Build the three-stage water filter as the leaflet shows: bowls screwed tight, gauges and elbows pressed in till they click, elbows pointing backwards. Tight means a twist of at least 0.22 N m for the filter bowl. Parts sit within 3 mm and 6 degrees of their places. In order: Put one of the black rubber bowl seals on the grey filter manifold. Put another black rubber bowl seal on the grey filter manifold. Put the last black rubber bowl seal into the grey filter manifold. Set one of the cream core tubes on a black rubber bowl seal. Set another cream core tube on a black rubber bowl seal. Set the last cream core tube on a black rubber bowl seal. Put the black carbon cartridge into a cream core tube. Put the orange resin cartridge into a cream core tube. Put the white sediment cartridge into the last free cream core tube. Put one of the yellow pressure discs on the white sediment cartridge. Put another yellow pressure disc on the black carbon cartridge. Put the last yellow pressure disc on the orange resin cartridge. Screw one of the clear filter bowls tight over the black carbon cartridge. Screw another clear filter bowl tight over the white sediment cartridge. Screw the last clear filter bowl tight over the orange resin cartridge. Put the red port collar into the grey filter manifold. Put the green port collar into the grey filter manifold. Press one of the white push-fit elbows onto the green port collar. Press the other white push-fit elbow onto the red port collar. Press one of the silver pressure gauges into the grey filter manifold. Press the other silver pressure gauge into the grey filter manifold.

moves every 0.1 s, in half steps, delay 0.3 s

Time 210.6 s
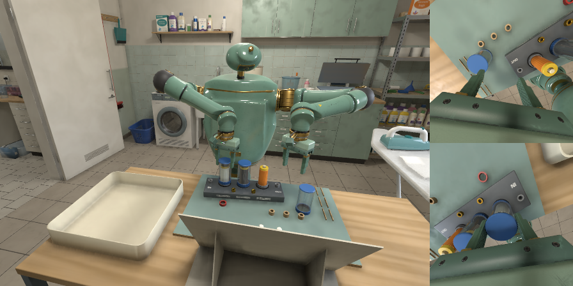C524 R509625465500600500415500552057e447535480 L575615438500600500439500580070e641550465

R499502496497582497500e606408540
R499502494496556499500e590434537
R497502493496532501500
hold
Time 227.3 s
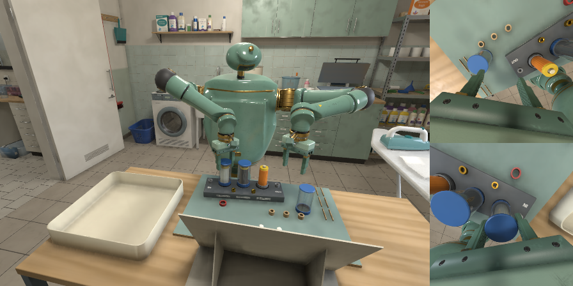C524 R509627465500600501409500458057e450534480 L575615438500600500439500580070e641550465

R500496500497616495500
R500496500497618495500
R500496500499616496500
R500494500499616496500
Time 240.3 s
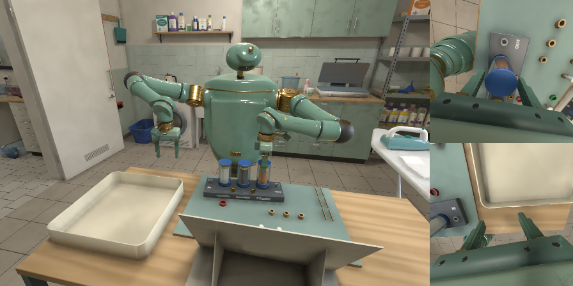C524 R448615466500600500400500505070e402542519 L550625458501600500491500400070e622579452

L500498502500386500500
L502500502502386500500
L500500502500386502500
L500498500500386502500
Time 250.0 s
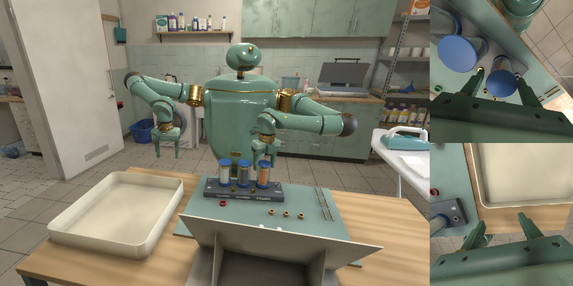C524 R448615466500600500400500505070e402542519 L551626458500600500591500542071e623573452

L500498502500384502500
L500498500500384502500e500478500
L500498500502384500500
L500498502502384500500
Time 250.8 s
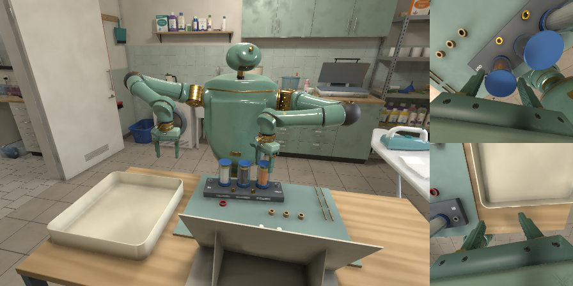C524 R448615466500600500400500505070e402542519 L551626458500600500442500581071e622561451

L500498500500384502500
L500498502500390502500
L502498502500400500500
L502498502500438500500
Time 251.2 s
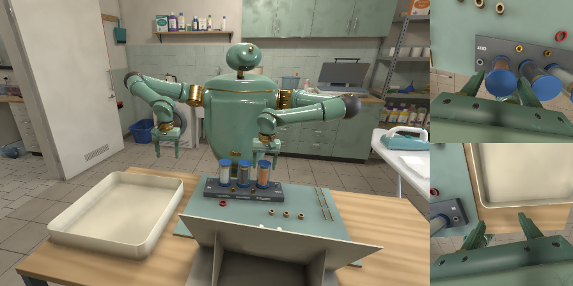C524 R448615466500600500400500505070e402542519 L551626458500600500400500507071e621554451

L500500500500476500500
L500500500
hold
L500498502500502500497
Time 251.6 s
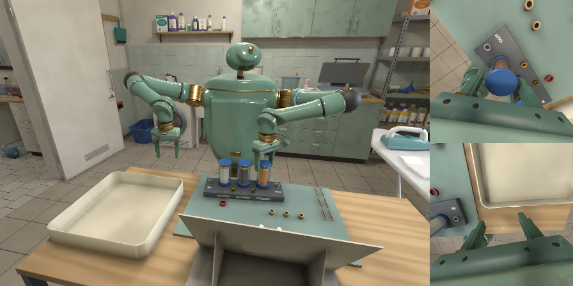C524 R448615466500600500400500505070e402542519 L551625458500600500418500442071e620549452

hold
L500500500500500500497
hold
L502500502500500500497
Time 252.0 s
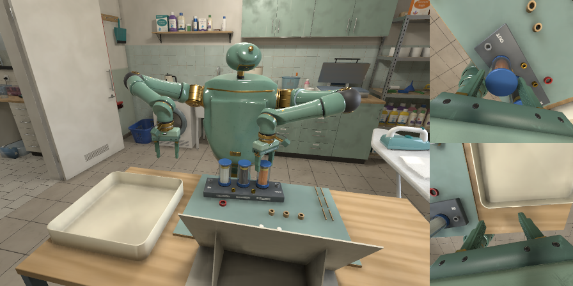C524 R448615466500600500400500505070e402542519 L551625458500600500419500441068e619549452

hold
L500498500500500500497
hold
L500498500500500502497
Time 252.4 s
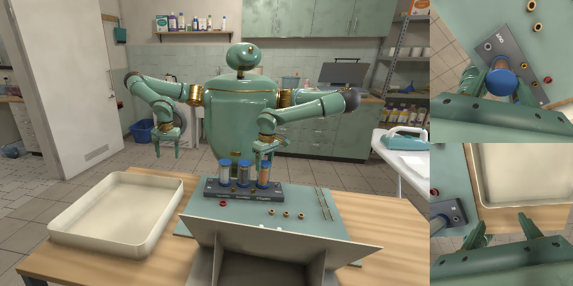C524 R448615466500600500400500505070e402542519 L551626458500600500419500441062e619549452

hold
L500500500500506500497
L500502500500544500497
L500502500500590500497e507530497
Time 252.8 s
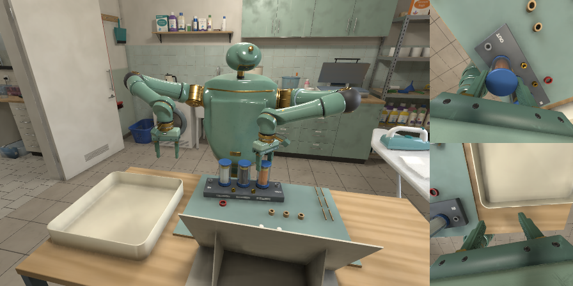C524 R448615466500600500400500505070e402542519 L551625458500600500419500441058e620549452

L500502500500612500500
L500502500500616500497
L500502500500618500500
L498502500500620498500
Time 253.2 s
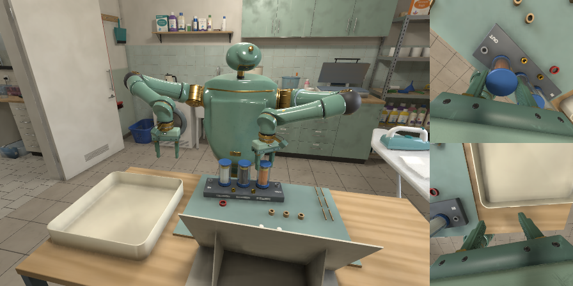C524 R448615466500600500400500505070e402542519 L551626458500600500404500471058e620552452

L498502500500618498500
L498502500500616500500
L496502501500618500500e506536499
L496502501500618500500
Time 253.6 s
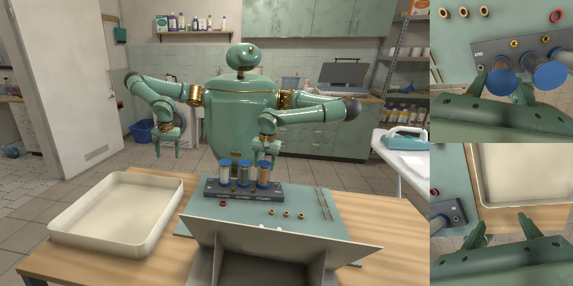C524 R448615466500600500400500505070e402542519 L551626458500600500416500555058e622558451

L496502501500618500500
L496502501500618500500
L495502503500618500500
L495502503500618500500
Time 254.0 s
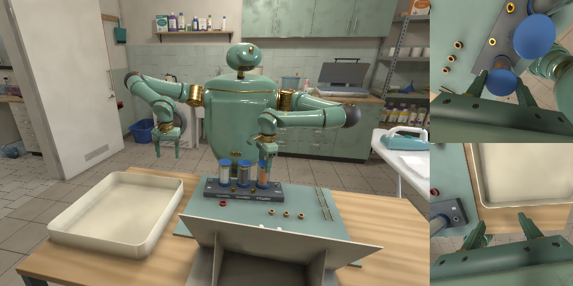C524 R448615466500600500400500505070e402542519 L551626458500600500489500599058e623564451

L495502503500618500500e498536502
L497502503500618500500
L497502503500620500500
L497502505500618500500
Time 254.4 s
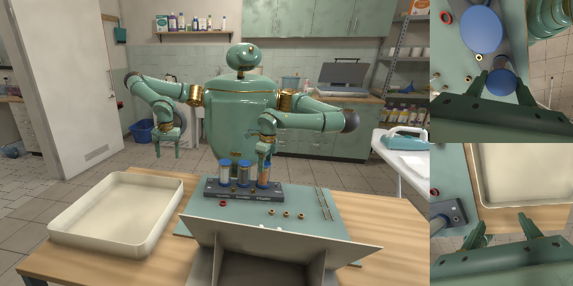C524 R448615466500600500400500505070e402542519 L551626458500600500569500572058e623570452

L497502503500616498500
L499502504500618498500e493538505
L499502504498618500500
L499502504498618500500
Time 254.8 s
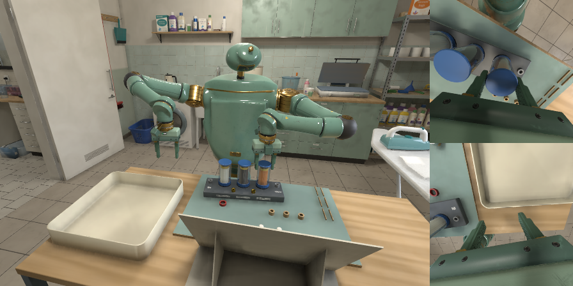C524 R448615466500600500400500505070e402542519 L551626458500600500600500493058e623577452

L499502504500618498500
L502502502500618498500
L500502502498618500500e492540510
L500502502498620500500
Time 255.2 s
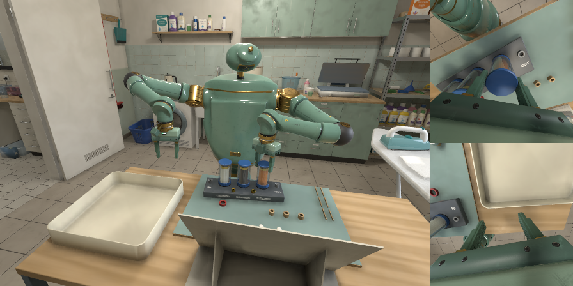C524 R448615466500600500400500505070e402542519 L551626458500600500558500419058e622584454

L500502500498616500500
L500502500498616498500e487540511
L500502498498608498500
L500502498500594500500e487540513
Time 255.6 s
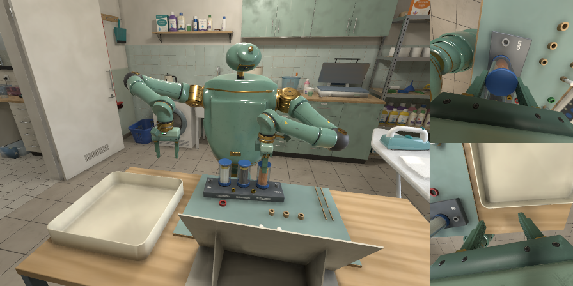C524 R448615466500600500400500505070e402542519 L551626458500600500474500403058e620591455

L500502498500558500500
hold
L498502500498508500500
hold
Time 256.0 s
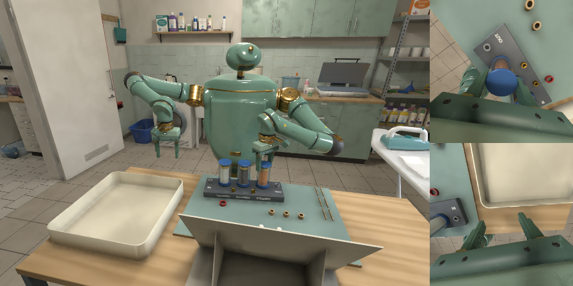C524 R448615466500600499400500505070e402542519 L551626458500600500413501450058e618599458

hold
R514498491498480500474 L498502500500502500513
R533498481496458499500 L498496500
R554514469494434501500 L498474500
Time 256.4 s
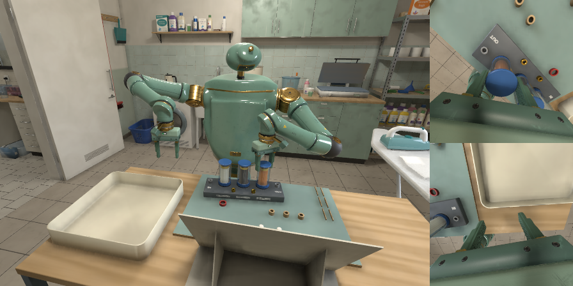C524 R448615466500600499400500505070e402542519 L551626458501600500409500458058e617600458

R570534462490414498500 L502446500500500502500
R579542460489406495500 L504420499500484502500e503426470
R581544461489402493500 L507410497502464500500e509400471
R580544463492402492500 L512430492502436500500e520402484
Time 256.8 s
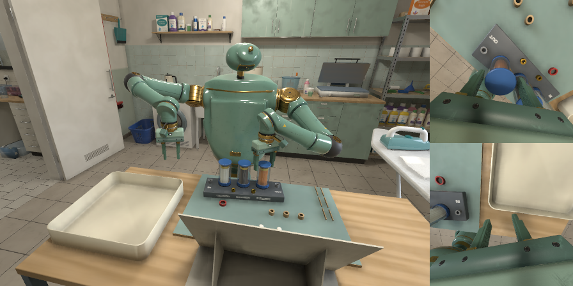C524 R454616462501600497403501476044e405543514 L550624458501600500409500459071e617597456

R580544463492402490500 L517458489502412500500e529426498
R580546463494404488500 L520478486502400500500e532448505
R580546465496404489500 L518488486500398502500e531460509
R579546467499402487500 L518496486500398502500e526468512
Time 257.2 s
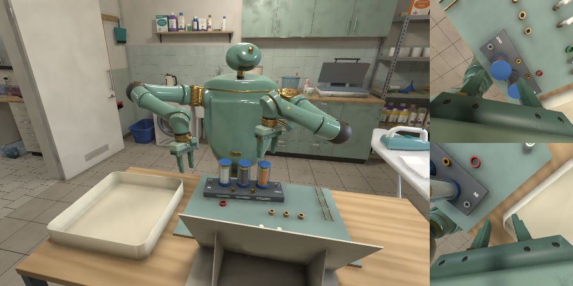C524 R471626454511599494443501418044e411552500 L552608457500600500423500436071e619579451

R577542468503404488500 L517500487500400500500
R575544468504404491500 L517502487500400500500
R573544469504406491500 L517504487500400502500
R559534476506424491500 L518506486500402502500
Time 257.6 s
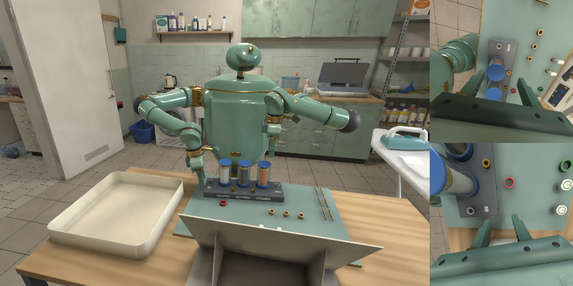C524 R488635446522597504512502401044e422565488 L556605454500600500489500401071e625569453

R542524485505444495500 L517508487500400502500
R522514493500470498500 L517508489500400500500
R507504497498490500500 L517508487500400500500
L517508487500400500500
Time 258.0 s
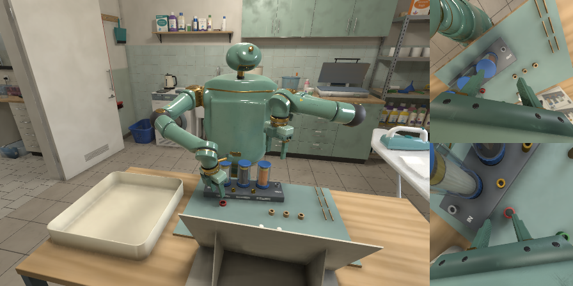C524 R503644440521595523571501430044e442577477 L560606450500600500561500420071e631563456

L517508487500400500500
L518510486498400500500
L518510486498400502500e512496511
L515508487500400502500e516500512
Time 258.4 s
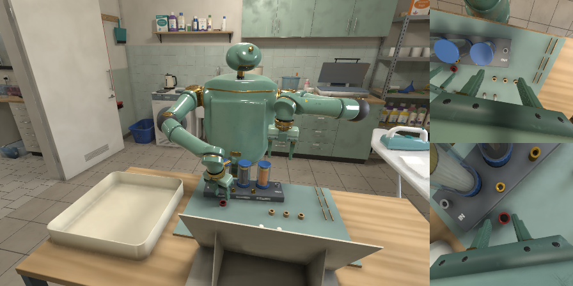C524 R506646438519595527580501440044e447579475 L563608448500600501599500484071e635559459

L517508487500400500500e510496508
L517510487500400500500
L517510487500400500500
L517508487500400500500
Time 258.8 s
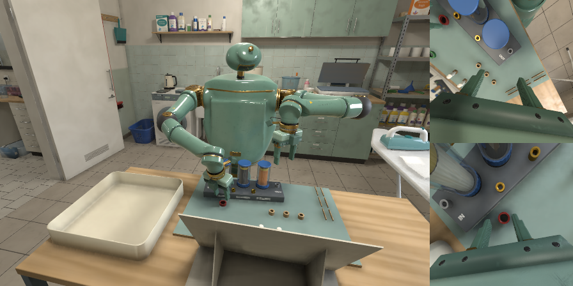C524 R506646438519595526580501440044e447579475 L567610444500600500582500557071e638558461

L517510487500400500500
L517510487500400500500
L515508487500402500500
L515506489500418500500
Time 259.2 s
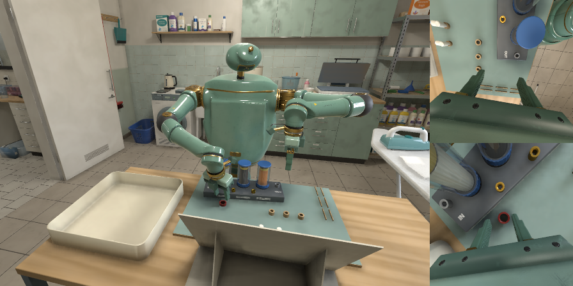C524 R506646438519595526580501440044e447579475 L571613441500600500521500598071e640556463

L510504492498438500500
L505502497498466500500
hold
L500500500
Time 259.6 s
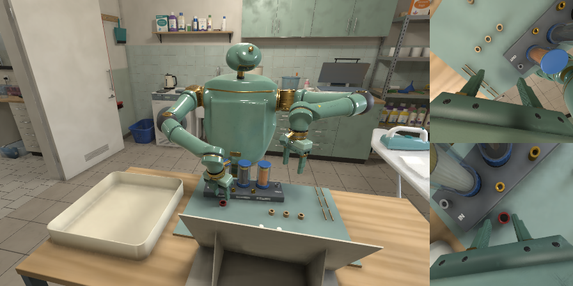C524 R506646438519595526580501440044e447579475 L574615438500600500452500588071e641554465

hold
R502502500
R504520499 L500498502
R506538499
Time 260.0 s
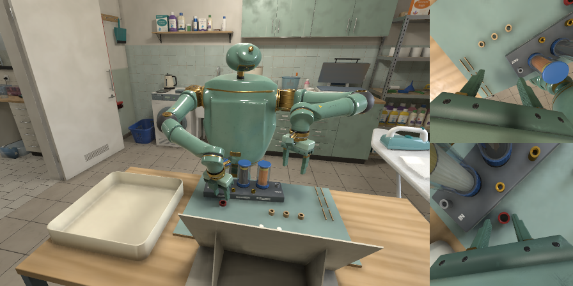C524 R506646438519595526580501440044e447579475 L575615438500600500440501580071e642554465

R506540499
R502532500
R500516502
R500504502
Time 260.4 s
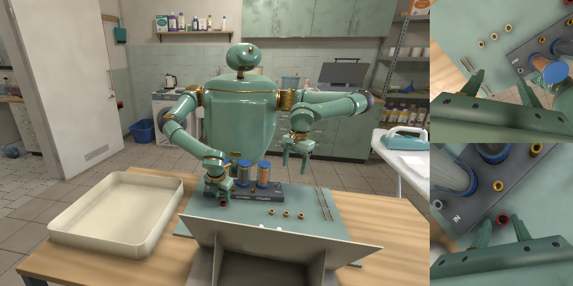C524 R507650438519595526580501440044e449582475 L575615438500600500440501580071e642554465

hold
hold
R500500500500500500480
hold
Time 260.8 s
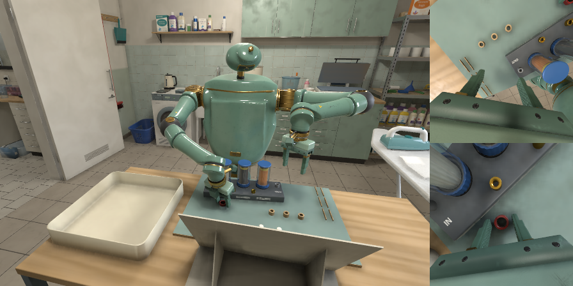C524 R507655438519595526580501440044e450584475 L575615438500600500440501580071e642554465

hold
hold
R502484502
R502460502500500500495
R500432500e489454493
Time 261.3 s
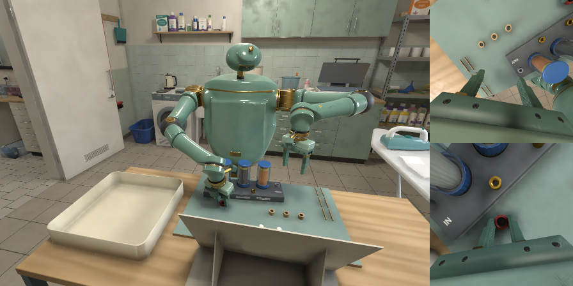C524 R507655438519595526580501440028e450585475 L575615438500600500440500580071e642554465

R500410502e487438493
R496398507500506500500
R492398519500514498500
R484404535502524498500
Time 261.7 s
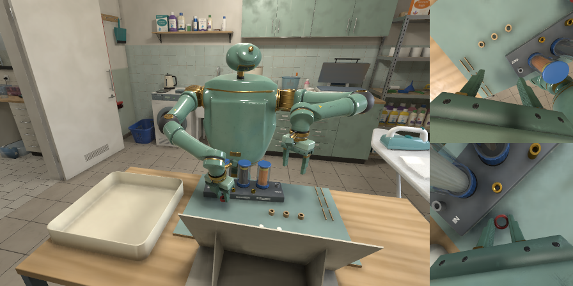C524 R507647438519595526580500440028e448579475 L575615438500600500440500580071e642554465

R476416552502538498500
R470434567502552498500
R464450580502560498500
R459474583500564498500e410464570
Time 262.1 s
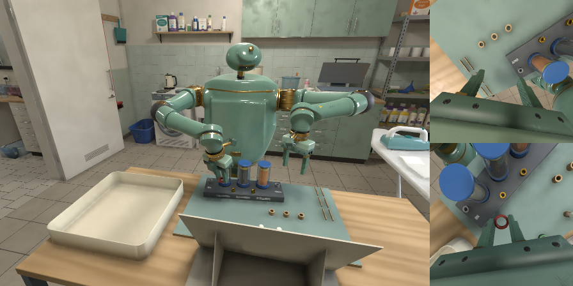C524 R505625442522595523574500432028e440565477 L575615438500600500440500580071e642554465

R459500583501564496500e418480574
R467536566503550497500e440504558
R479574536502528498500e471534526
R493586515502510500500e491548504
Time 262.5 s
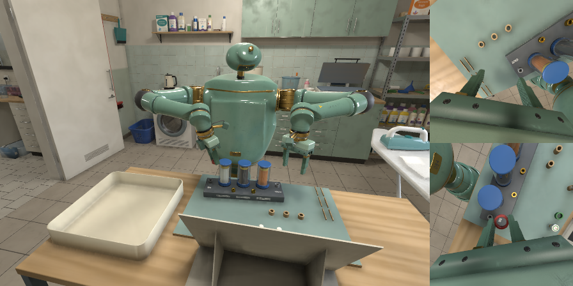C524 R498615458529595512539500408028e421556489 L575615438500600500440500580071e642554465

R499576506
R500546502
R498520502
hold
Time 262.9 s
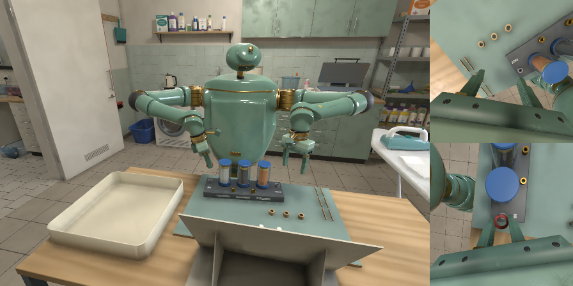C524 R493625467532594506515501401028e413561496 L575615438500600500440501580071e642554465

hold
hold
R502520500
R504542501
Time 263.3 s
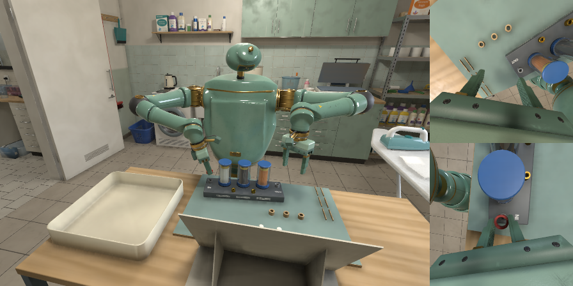C524 R493634467532594506515501401028e413565496 L575615438500600500440501580071e642554465

R504544501
R502532500
R503518503
R503510503
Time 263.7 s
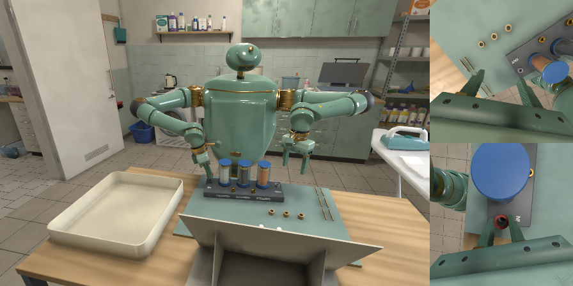C524 R494639467532594506515501401028e413568495 L575615438500600500440500580071e642554465

R504504501
R504504501
R504508501
R502512502500500500500
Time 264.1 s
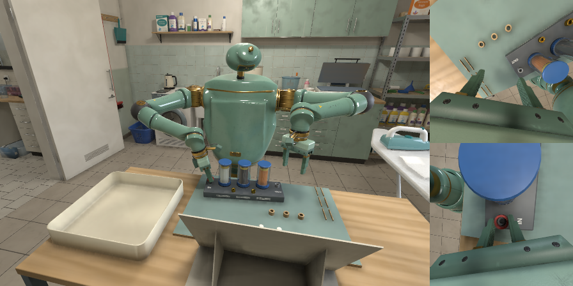C524 R494643467532594506515501401028e414571495 L575615438500600500440501580071e642554465

R500522502
R502526502
R502514502
R502506502
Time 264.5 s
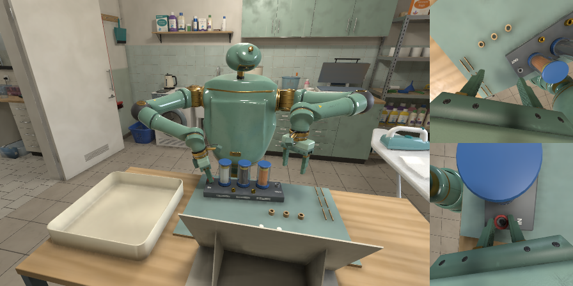C524 R494644467532595505515500401029e414571495 L575615438500600500440501580071e642554465

hold
hold
R502506502500500500511 L482496490499502504474
R500502502500502502500 L462498477496508507500
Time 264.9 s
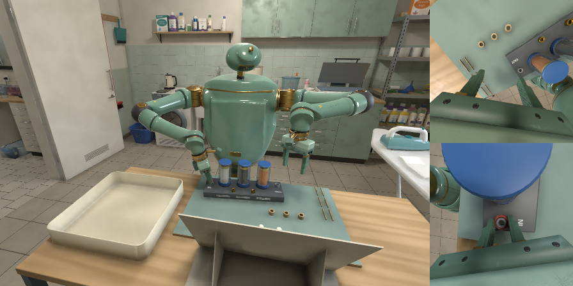C524 R494646467532594505515500401028e415573495 L575615438500600500440501580071e642554465

R489486504501510504500 L439514462494514509500
R473466500499522506500 L421532451491518512500
R446450496500540510500 L413540448491518514500
R421444495501558515500 L411542447490518516500
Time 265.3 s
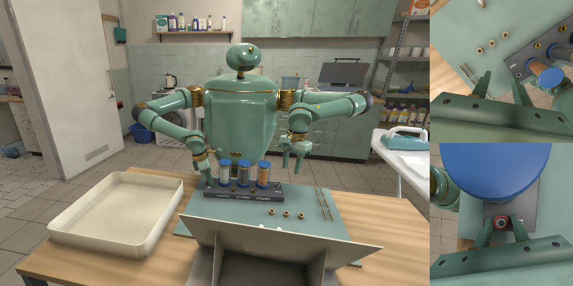C524 R494646467532595505513501401039e415573495 L570616434497600498443500582045e639554463

R413442497503566515500 L411544447490518516500
R410444498505568515500 L411542447492520517500
R408442498507570516500 L411542447492520517500
R410442500511568515500 L411544447492518517500
